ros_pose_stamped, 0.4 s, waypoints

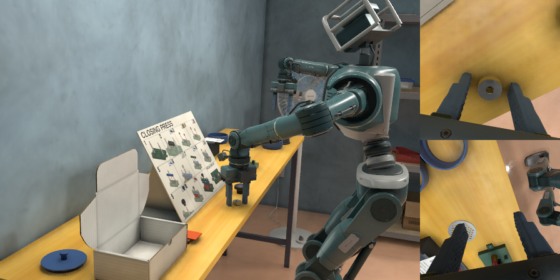R 377 -341 218, 2 14 -99, -99 17 1, 60. L 375 383 13, 1 0 -100, -71 -70 0, 48. Base. Camera 3 1763 544, 32 -92 -22, -94 -33 3
right_pose: {position: {x: 0.3767, y: -0.3415, z: 0.2181}, orientation: {x: -0.644, y: 0.762, z: 0.048, w: 0.052}}
right_gripper: {position: 0.0596}
left_pose: {position: {x: 0.3746, y: 0.3833, z: 0.0135}, orientation: {x: 0.923, y: -0.385, z: 0.004, w: 0.000}}
left_gripper: {position: 0.0477}
base: {forward: 0.0000, left: 0.0000, turn_left: 0.000}

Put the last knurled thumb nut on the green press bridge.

right_pose: {position: {x: 0.3769, y: -0.3418, z: 0.2180}, orientation: {x: -0.645, y: 0.760, z: 0.048, w: 0.054}}
left_pose: {position: {x: 0.3748, y: 0.3831, z: 0.0138}, orientation: {x: 0.923, y: -0.386, z: 0.006, w: -0.001}}
left_gripper: {position: 0.0043}
base: {forward: -0.0004, left: -0.0005, turn_left: 0.000}
